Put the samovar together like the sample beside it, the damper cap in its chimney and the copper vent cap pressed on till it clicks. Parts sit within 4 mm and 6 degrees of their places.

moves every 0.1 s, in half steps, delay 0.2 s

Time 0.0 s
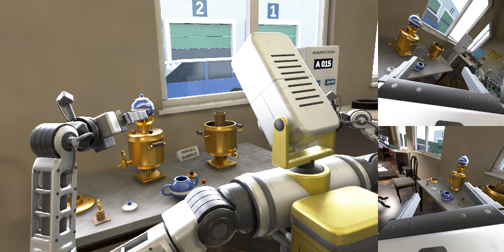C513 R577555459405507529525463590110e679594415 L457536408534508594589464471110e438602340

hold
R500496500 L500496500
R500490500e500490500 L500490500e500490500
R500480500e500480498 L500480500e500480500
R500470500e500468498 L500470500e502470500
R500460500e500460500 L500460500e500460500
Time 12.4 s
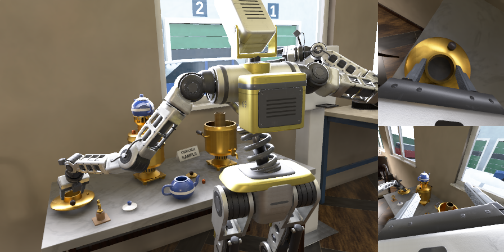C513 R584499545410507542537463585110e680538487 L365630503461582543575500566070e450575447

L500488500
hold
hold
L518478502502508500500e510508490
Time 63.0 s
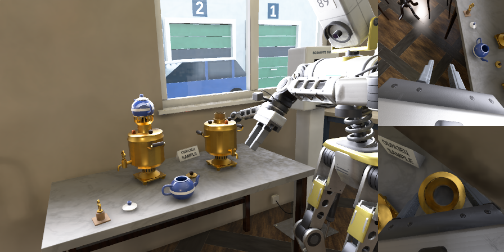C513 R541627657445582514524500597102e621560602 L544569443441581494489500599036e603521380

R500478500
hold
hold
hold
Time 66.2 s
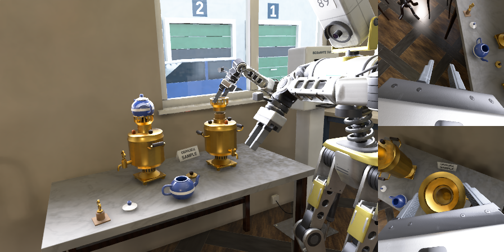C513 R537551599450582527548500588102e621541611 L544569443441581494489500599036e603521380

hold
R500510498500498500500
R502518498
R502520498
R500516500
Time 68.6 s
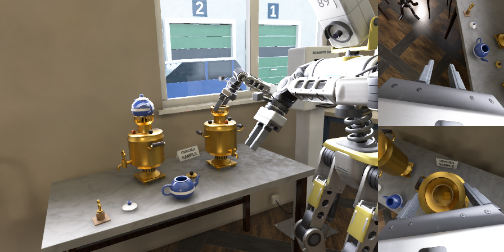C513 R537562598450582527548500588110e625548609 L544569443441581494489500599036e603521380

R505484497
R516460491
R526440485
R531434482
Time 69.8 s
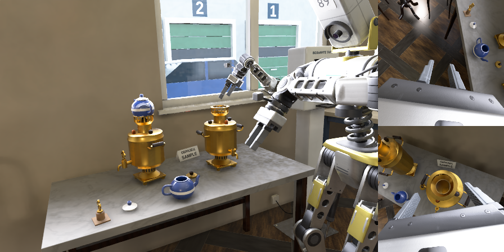C513 R545545594450582527548500588110e623541611 L544569443441581494489500599036e603521380

hold
R499482494500496500500 L509498477500494500500
R497464485500490500500 L519496453500486498500
R496450481500484500500 L528500430500482498500
R495448485500482500500 L533508417500480498500
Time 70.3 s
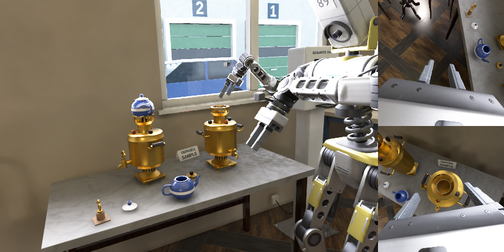C513 R545541593449582525544500590110e621538612 L546568439442581491484500599036e606521377

R494458490498486500500 L533514417500482498500
R495472495498488500500 L529516426500486500500
R498486498 L520512447498490500500
L514508466e526492485
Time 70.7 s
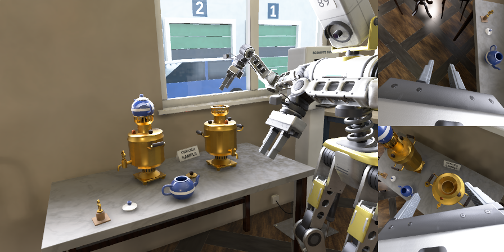C513 R544533590447583519534501594110e619532612 L553571422444582484472499596036e619522368

L505504485500496498500e512494492
L501500496e502498498
L500502500500500500500
hold
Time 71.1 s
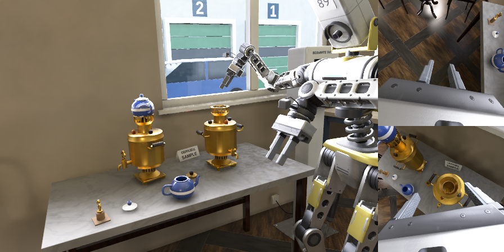C513 R544532590447583518533501594110e619532613 L555572417446582482468500595036e623522366

L500500500
hold
hold
R498500500
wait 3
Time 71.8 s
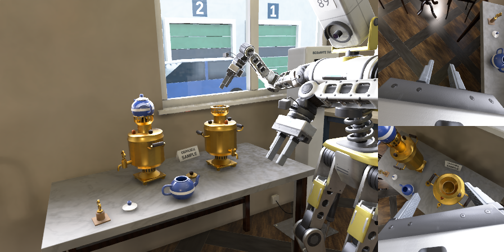C513 R543532590447583518533501594110e619532613 L555572417445582482469500595036e623522366

B501500504
B504500514
B508500528
R497500497 L500502498 B512500543
L501502496 B515501555
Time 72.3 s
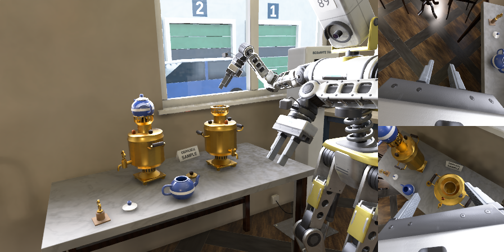C513 R540532587446583517531501595110e612532611 L556572414446582481466500594036e626522364

B518501564
R498500498 L500500498 B519501570
B520501573
B520502572
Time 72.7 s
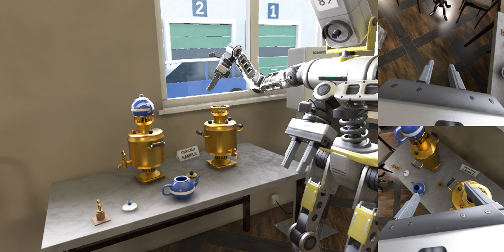C513 R518532563444583507514501599110e583531598 L564572396450582472451500587036e643522358

B519502567
B516501560
B513500550
B510500538
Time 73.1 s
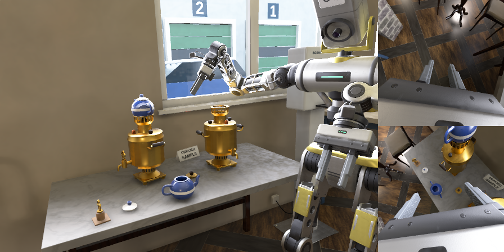C513 R497532529444583496493500600110e555531578 L578572375457582462434500575036e663522355

R502500502 L500500502 B506500523
R502500502
R501500506500500500500 L498498502 B501500497
R501500504 L498498502 B501500490
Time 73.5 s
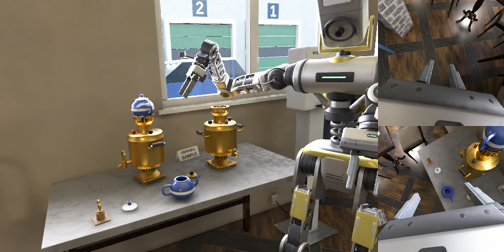C513 R490532512445583490483500599110e545532569 L586572367461582458426500568036e670522356

B502500485
B503500479
B504500472
R500500502 L500500502 B505500466
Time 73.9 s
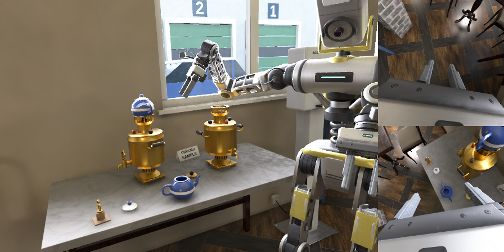C513 R491532517444583492487500599110e549532573 L581572369460582459429500570036e663522354

B506500461
B507500456
B507500451
R500500502 L498500500 B507500446
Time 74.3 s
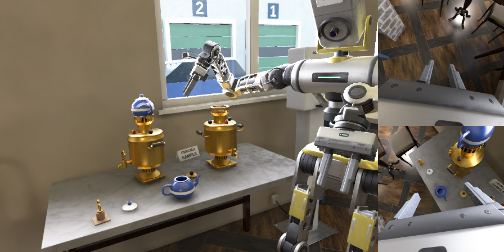C513 R495532532444583498497500600110e558532581 L568572375455582464437500577036e647522351

B508499441
B509499436
B510499432
B510500429
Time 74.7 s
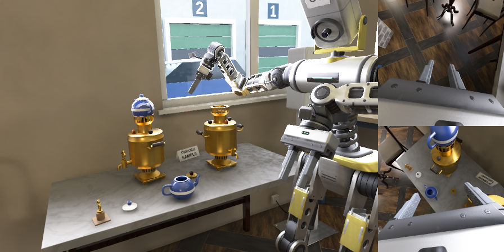C513 R503532554444583507514500599110e574532592 L548572386450582472451500587036e621522349

R502500500 B510500426
L500500502 B511499423
B512499420
B512499418
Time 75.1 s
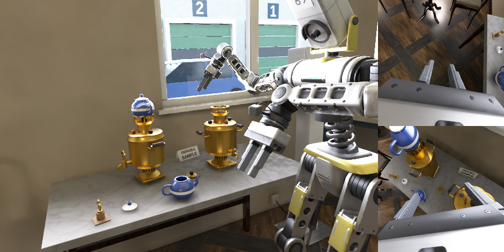C513 R519532579447583519535501594110e597533601 L526572406445582483471500596036e588522354

B511499417
B511499416
B512499415
B513499414
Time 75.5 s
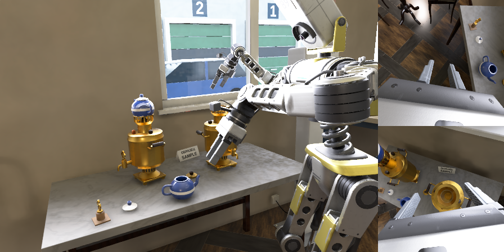C513 R543532604454583532557501582110e624533605 L507572434443582497495500600036e554522368

B512499414
B512499415
B512499416
B512499418
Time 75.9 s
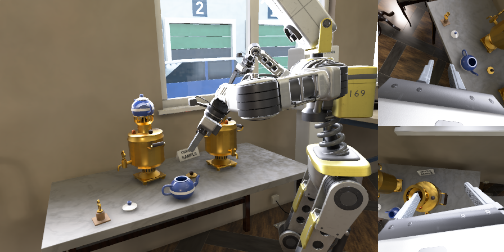C513 R573532622463583543576501565110e652533602 L495572467444582512521500598036e524522391

B511499420
B510499422
B510500425
B510500428
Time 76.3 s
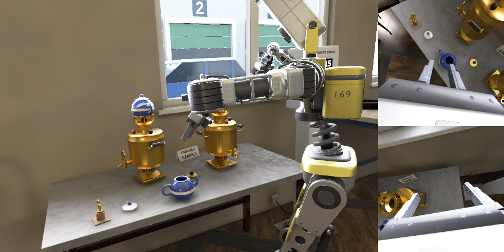C513 R606532631475583550590501544110e677533592 L492572500449582526544500590036e502522419

B510499431
B509499435
B509500440
L500500498 B508500444
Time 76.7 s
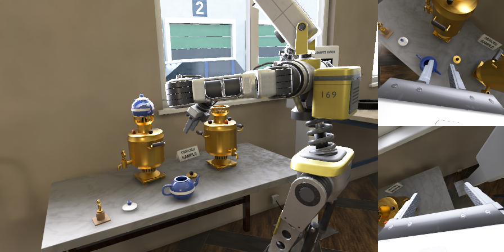C513 R635532632486583555597501523110e696533580 L496572529455582536563500578036e488522447

L498500498 B507500449
R500500502 B506499454
B506499460
R498500500 B505500465
